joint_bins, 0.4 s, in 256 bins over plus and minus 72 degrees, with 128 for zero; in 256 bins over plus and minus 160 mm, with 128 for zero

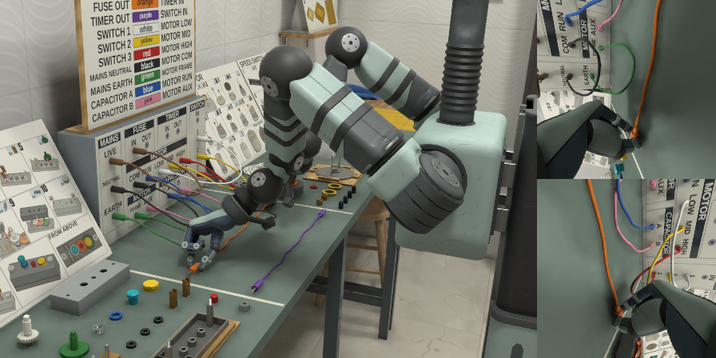R joints 130 -6 34 117 65 13 7, 489 -191 12, 2 -59 -81, 100 1 2, 2, tips 12 29 105, 13 50 106, 5 36 62, -8 34 55. L joints 129 -2 37 118 69 16 6, 486 193 12, 3 59 -81, -100 3 -2, 3, tips 12 -28 105, 13 -50 107, 5 -37 62, -8 -34 55. Torso joints 659. Base. Camera -45 1185 566, 34 -88 -32, -93 -37 3

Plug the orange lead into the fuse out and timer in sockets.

128 128 128 128 128 128 128 0 128 132 127 128 125 127 128 128 125 128 128 125 128 128 128 128 128 128 128 0 128 121 126 128 133 127 128 127 124 128 128 125 128 128 128 128
